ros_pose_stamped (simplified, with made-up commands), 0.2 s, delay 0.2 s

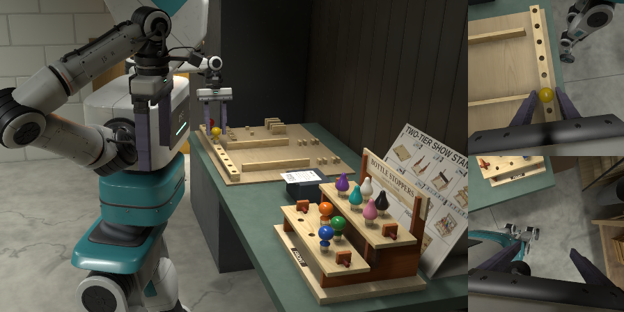R 179 -320 372, 0 0 -100, 0 -100 0, 128. L 121 618 89, 10 -24 -97, -91 -41 0, 50. Base. Camera 504 -1326 786, -15 92 -37, 99 17 2
right_pose: {position: {x: 0.1794, y: -0.3197, z: 0.3716}, orientation: {x: -1.000, y: 0.001, z: 0.000, w: 0.000}}
right_gripper: {position: 0.1280}
left_pose: {position: {x: 0.1209, y: 0.6179, z: 0.0886}, orientation: {x: 0.833, y: -0.538, z: 0.108, w: 0.072}}
left_gripper: {position: 0.0499}
base: {forward: 0.0000, left: 0.0000, turn_left: 0.000}

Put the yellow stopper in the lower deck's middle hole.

left_pose: {position: {x: 0.1200, y: 0.6180, z: 0.0886}, orientation: {x: 0.833, y: -0.538, z: 0.108, w: 0.072}}
left_gripper: {position: 0.0099}
